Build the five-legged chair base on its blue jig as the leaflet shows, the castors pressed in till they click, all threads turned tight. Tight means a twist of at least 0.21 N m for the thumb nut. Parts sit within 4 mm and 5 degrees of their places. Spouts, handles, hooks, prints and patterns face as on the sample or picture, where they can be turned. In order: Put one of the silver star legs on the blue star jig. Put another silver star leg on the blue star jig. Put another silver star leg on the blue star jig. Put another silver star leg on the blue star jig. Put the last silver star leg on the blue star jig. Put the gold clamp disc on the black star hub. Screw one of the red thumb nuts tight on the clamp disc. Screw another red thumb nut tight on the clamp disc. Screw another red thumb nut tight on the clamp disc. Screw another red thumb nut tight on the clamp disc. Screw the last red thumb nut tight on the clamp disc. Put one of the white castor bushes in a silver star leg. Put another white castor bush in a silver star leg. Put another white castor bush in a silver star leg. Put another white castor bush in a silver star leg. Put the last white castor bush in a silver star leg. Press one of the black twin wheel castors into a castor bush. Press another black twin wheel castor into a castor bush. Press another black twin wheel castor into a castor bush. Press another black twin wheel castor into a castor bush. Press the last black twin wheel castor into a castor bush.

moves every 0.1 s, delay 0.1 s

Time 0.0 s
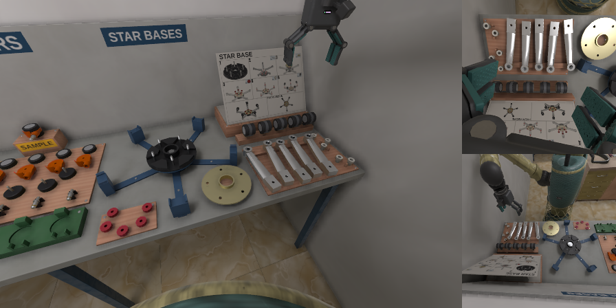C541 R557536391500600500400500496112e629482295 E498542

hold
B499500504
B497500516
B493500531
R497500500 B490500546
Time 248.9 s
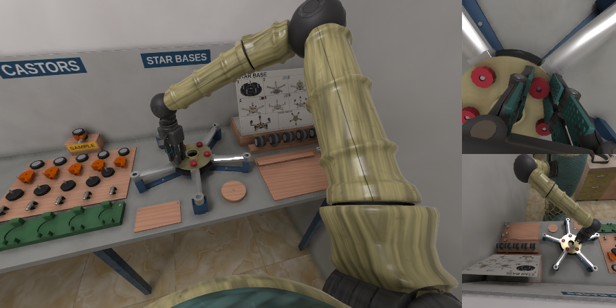C541 R446629395500600500416500554025e549513372 E476542

R499499499500555500500e483478486
R499499499500550500500e485482488
R499499499500531500500
hold
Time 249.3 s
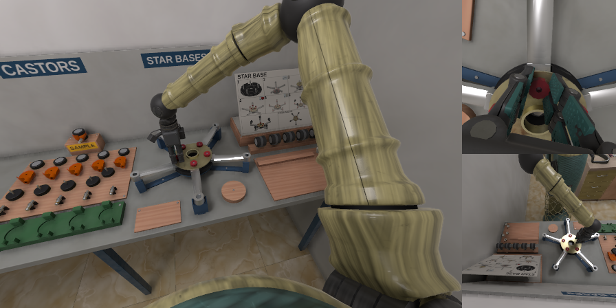C541 R446629395500600500477500597025e542505366 E476542

R499499499500501500500
hold
R499499499500500500514
hold
hold
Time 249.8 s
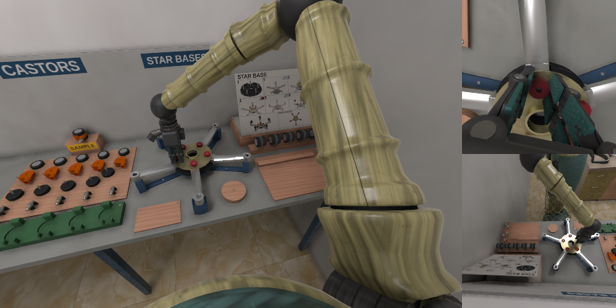C541 R446629395500600500481500598027e540504365 E476542

hold
R500499500500498500500
R500495500500492500500
R501491500500483500500e510504503
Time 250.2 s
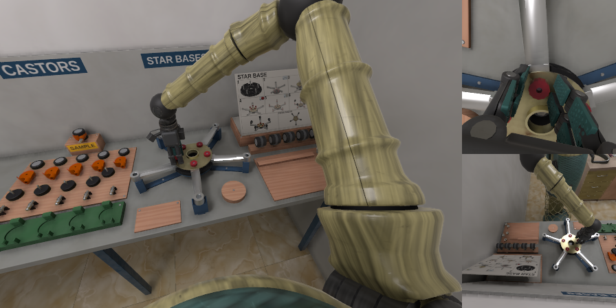C541 R446629395500600500478500598040e541504366 E476542

R501493500500467500500e515512508
R500498500500454500500e516519513
R499501500500448500500
R500501500500447500500e514521512
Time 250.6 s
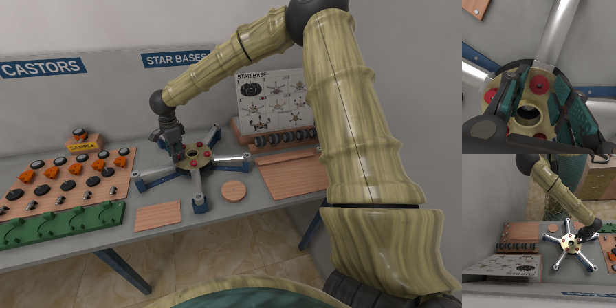C541 R446626395500600500430500571040e548510370 E476542

R500500499500447500500e514523512
R500500500500446500500
R500500500500446500500e510519509
R499500499500447499500e510520509
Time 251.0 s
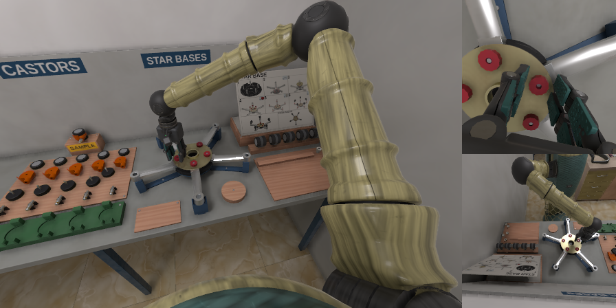C541 R446626395500600500400500507040e552517373 E476542

R500500499500448500500
R500500500499449500500e508516507
R500500500500450500500e507517507
R499501499500450500500e506516506
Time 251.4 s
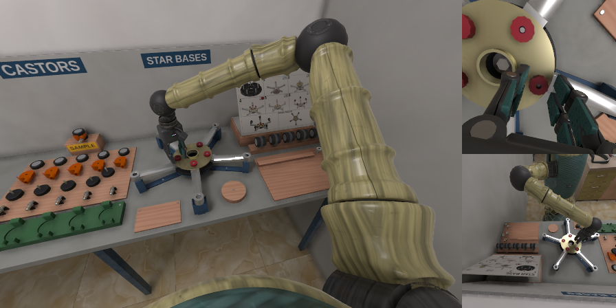C541 R446626395500600500426500433040e556525377 E476542

R500500499500449500500
R500500500500449500500e505515505
R499499500500449500500
R499500500500449500500e504513504
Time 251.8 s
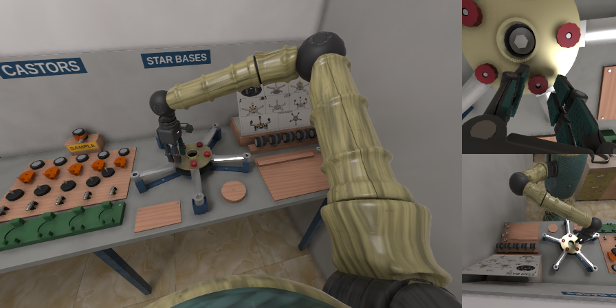C541 R446626395500600500504500400040e559532380 E476542

R500500500500449500500
R500500499500450500500e504511503
R500500499500449500500e504514504
R500500500500449500500
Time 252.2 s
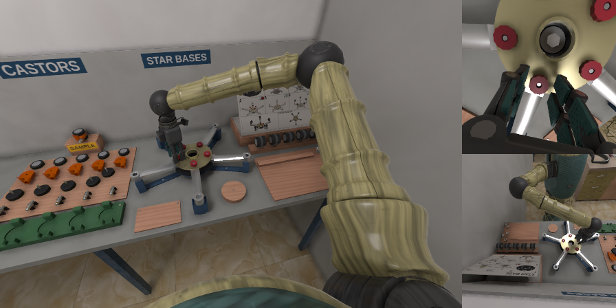C541 R446626395500600500566500425040e561536381 E476542

R499500500500449500500e502511503
R499500499500449500500
R500500500500449500500e502509502
R500500500500449500500e504510502
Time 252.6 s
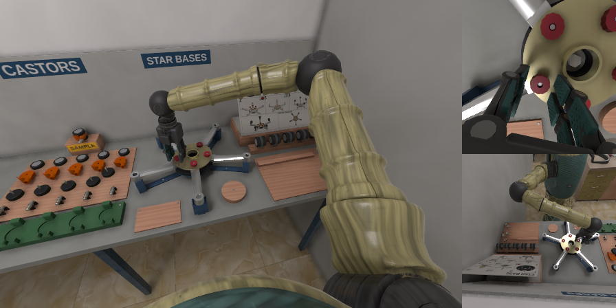C541 R445626395500600500600500493040e562541382 E476542

R500502500500453500500e502510502
R500504500500466500500
R500507499500480500500
R500505499500491500500e499507502
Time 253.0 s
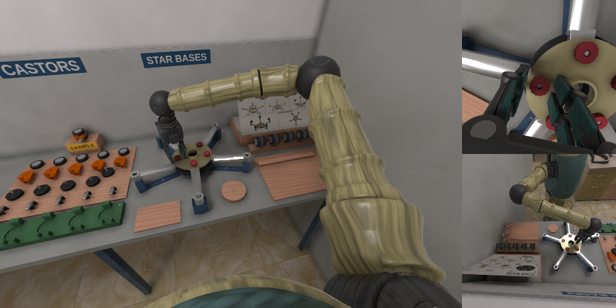C541 R446627395500600500582500557040e563544383 E476542

hold
hold
R499499499500500500477
hold
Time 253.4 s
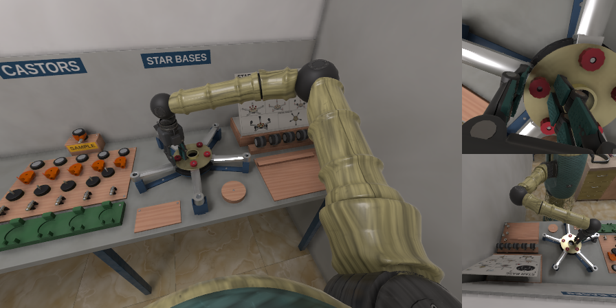C541 R446628395500600500577500563040e563547383 E476542

hold
hold
hold
R499500499
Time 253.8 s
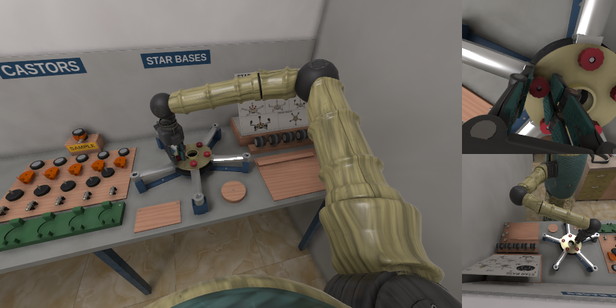C541 R446628395500600500577500564026e563546383 E476542

R499500499500507500500
R499500499500526500500
R499500499500542501500e498495499
R499500499500548500500
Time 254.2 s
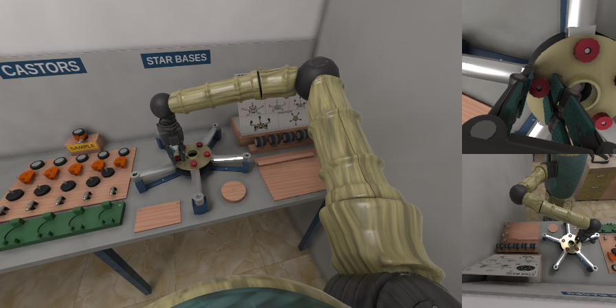C541 R446628396500600500594500533026e562544383 E476542

R499500499500550500500e498492498
R499500499500550501500e499493498
R499500499500551500500e498492498
R499500499500551500500
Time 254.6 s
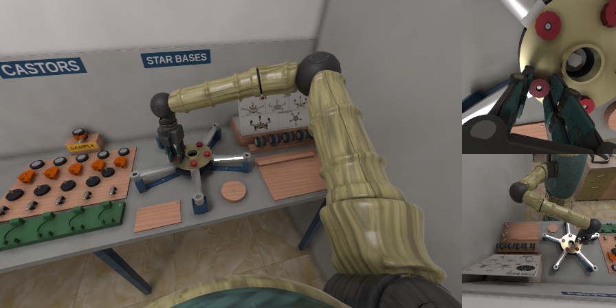C541 R446628395500600500591500458026e561540382 E476542

R499500499501550500500e498491498
R499500499501549500500
R499500499500549501500e497489497
R499500499500550500500e497490497
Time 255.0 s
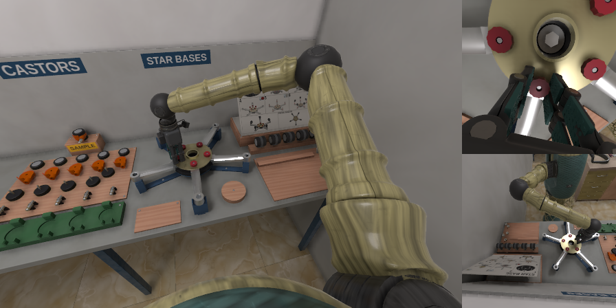C541 R446628396500600500537500407026e560536381 E476542

R500500499500552500500
R500500499501552500500e497487496
R500500499501552500500
R500500499500553500500e495486495
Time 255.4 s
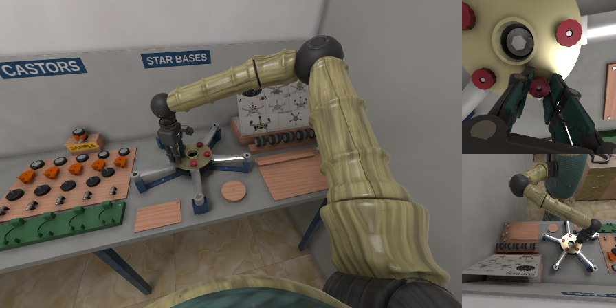C541 R446629396500600500469500405026e558532380 E476542

R500500499500552500500e494487495
R500500498500552500500e494487495
R499500498500553500500e493486495
R499500498500552500500
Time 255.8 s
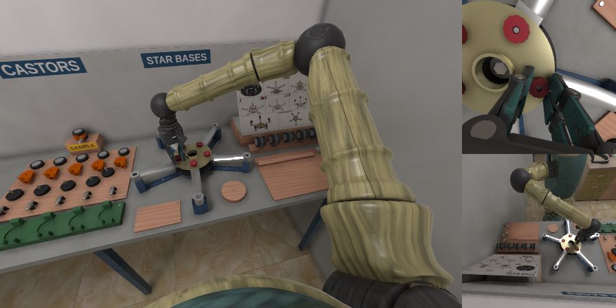C541 R446628396500600500406500466026e555524377 E476542

R499500498500551500500e491483493
R499500498500551500500e491484493
R499500498500552500500e490483492
R499500498500553500500
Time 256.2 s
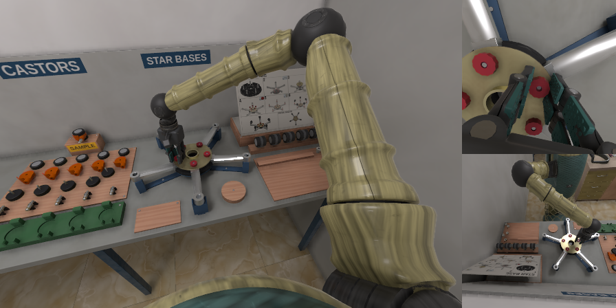C541 R446629395500600500406500533026e552519374 E476542

R499500499500552500500e487481490
R499500499500551500500e487482490
R499500499500552500500e485480488
R499500499500536500500
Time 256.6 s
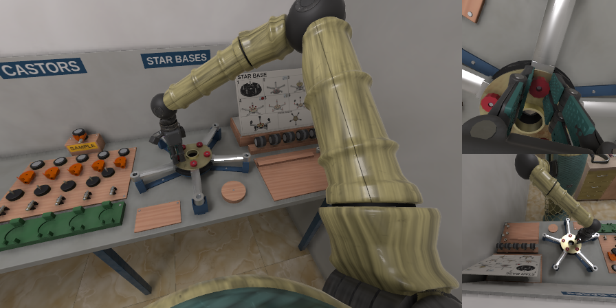C541 R446629395500600500459500591026e546510370 E476542

R499500499500515500500
hold
hold
R499500499500499500514
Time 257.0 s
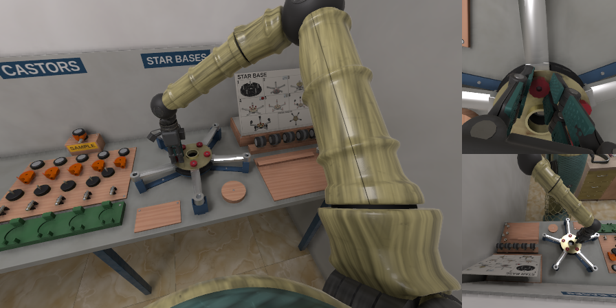C541 R446629395500600500481500598026e543506367 E476542

hold
hold
hold
R500498500500498500500
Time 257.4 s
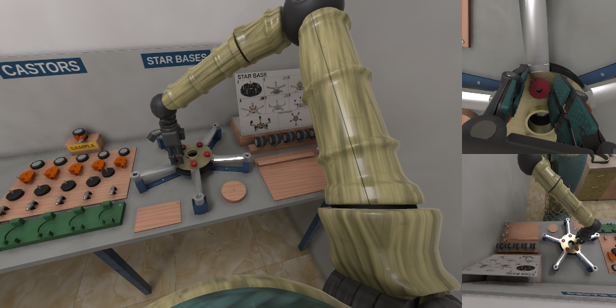C541 R446629395500600500480500598040e543506367 E476542

R500494500500491500500e506503502
R500492500500480500500e510507504
R500496500500464500500e513513508
R500499500500452500500e514519511
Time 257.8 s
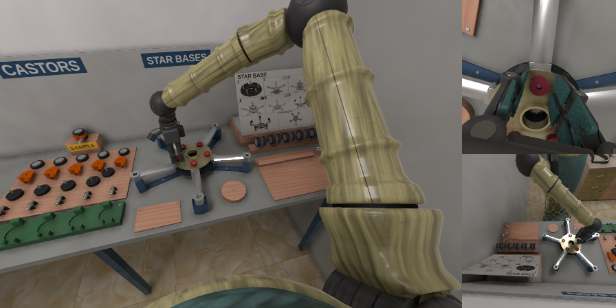C541 R446626395500600500450500587040e547509369 E476542

R500500500500447500500e514521512
R500500499500446499500e513521511
R500500499500447500500
R500500500500447500500e510519509
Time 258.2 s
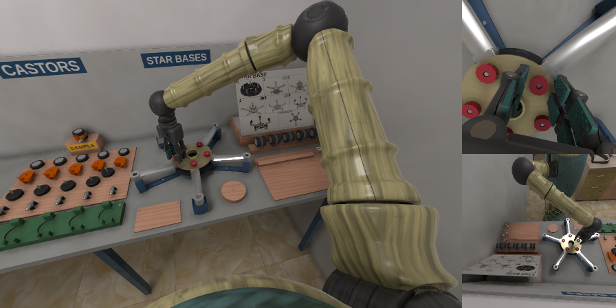C541 R446626395500600500403500523040e553518374 E476542

R500500500500448500500
R500500500500449500500e508517507
R499500499500449500500
R499500500500449500500e506516506
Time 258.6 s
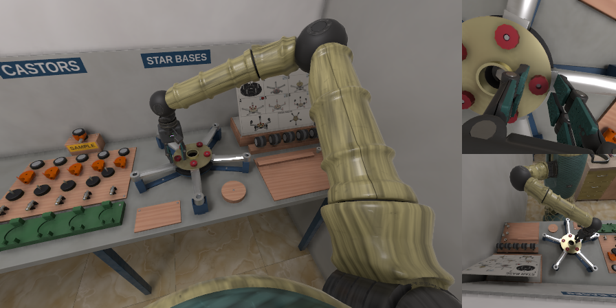C541 R446626395500600500410500456040e556523376 E476542

R500500500500449500500e506516506
R500500500500450500500e506514505
R500500499500450500500e504514505
R500500499500449499500e504515505
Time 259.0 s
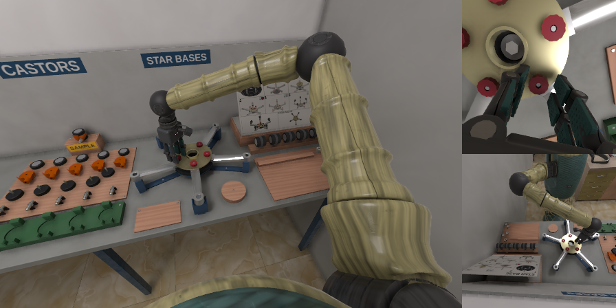C541 R446626395500600500467500406040e559530379 E476542

R499500499500448500500
R500500500500449500500e504511503
R500500500500449500500
R499500500499449500500e504511503
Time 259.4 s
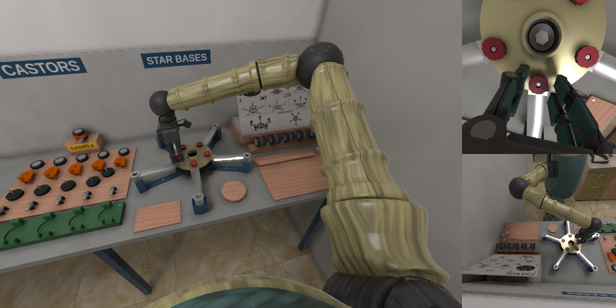C541 R446626395500600500552500415040e561537381 E476542

R499500500500450500500e504511503
R500500499500450500500e503512503
R500500499500449500500
R500500500500449500500e503509502
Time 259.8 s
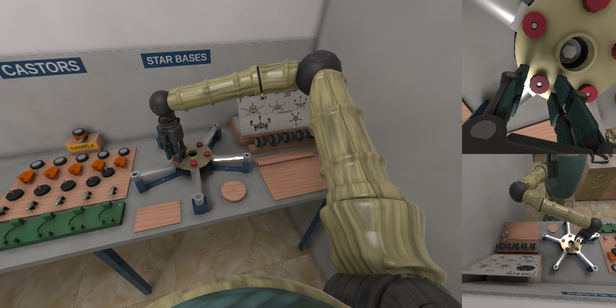C541 R445626395500600500597500476040e562541382 E476542

R500500500500449500500e502512503
R500500500500449500500
R500501500500455500500e501509502
R499506499500467500500
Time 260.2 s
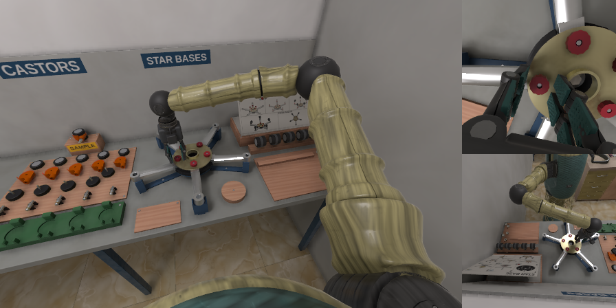C541 R446626395500600500588500548040e563546383 E476542

R499508500500480500500
R500504500500492500500
hold
hold
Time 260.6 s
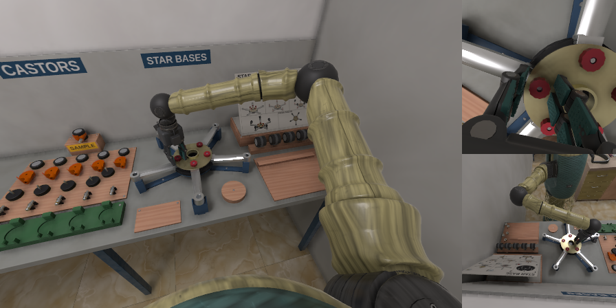C541 R446628395500600500577500563040e563547383 E476542

R499500499500500500477
hold
hold
R499499499
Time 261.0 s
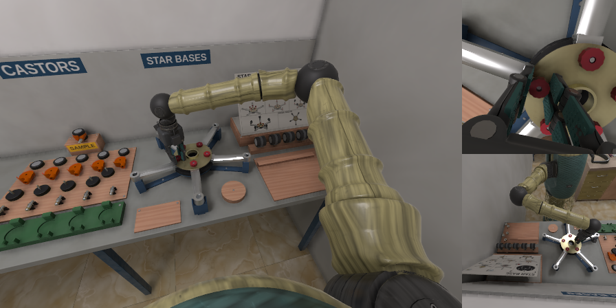C541 R446628395500600500577500563026e563547383 E476542

R499499499500508500500
R499499499500527501500e501496499
R499499499500543501500e500496499
R499499499500549500500
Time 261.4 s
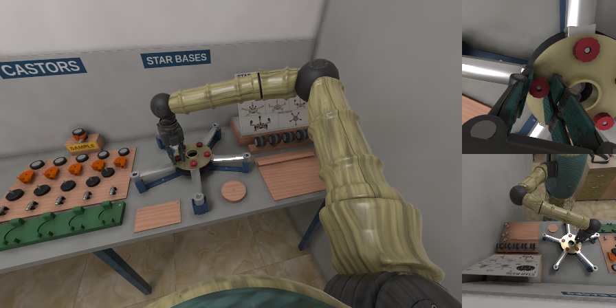C541 R446628396500600500592500540026e563546383 E476542

R499499499500551500500e499491498
R499499499500550500500e499495499
R499500499500550500500
R499499499500550500500e497491498
